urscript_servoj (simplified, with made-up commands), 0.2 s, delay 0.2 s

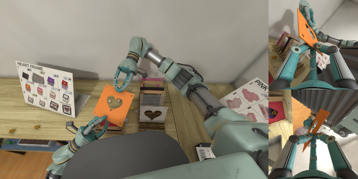R joints 68 15 -56 68 -109 139 45, 429 -2 287, -73 50 -47, -39 26 88, 0, tips 0 -9 145, 6 3 145, -4 3 146. L joints -16 28 -16 117 -46 50 -144, 334 79 216, 42 -81 42, -40 25 88, 1, tips 0 10 147, 6 -4 147, -7 -4 147. Torso joints 388. Base. Camera 101 -13 668, 63 -11 -76, -17 -98 0
right: servoj([1.1846, 0.2593, -0.9849, 1.1901, -1.9088, 2.4234, 0.7786])
right: rq_move(255)
right: set_thumb([0.000, -0.009, 0.145])
right: set_index([0.006, 0.003, 0.145])
right: set_middle([-0.004, 0.003, 0.146])
left: servoj([-0.2837, 0.4861, -0.2864, 2.0334, -0.8063, 0.8660, -2.5211])
left: rq_move(253)
left: set_thumb([0.000, 0.010, 0.147])
left: set_index([0.006, -0.004, 0.147])
left: set_middle([-0.007, -0.004, 0.147])
set_torso([0.388])
set_base([0.000, 0.000, 0.0000])

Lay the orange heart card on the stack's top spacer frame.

right: servoj([1.1831, 0.2576, -0.9863, 1.1872, -1.9098, 2.4215, 0.7763])
right: set_thumb([0.000, -0.002, 0.142])
right: set_index([-0.002, -0.001, 0.140])
right: set_middle([0.003, -0.001, 0.141])
left: servoj([-0.2864, 0.4845, -0.2858, 2.0282, -0.8071, 0.8732, -2.5279])
left: rq_move(205)
left: set_thumb([0.000, -0.015, 0.131])
left: set_index([-0.021, 0.012, 0.122])
left: set_middle([0.022, 0.013, 0.121])
set_base([0.000, 0.000, -0.0001])
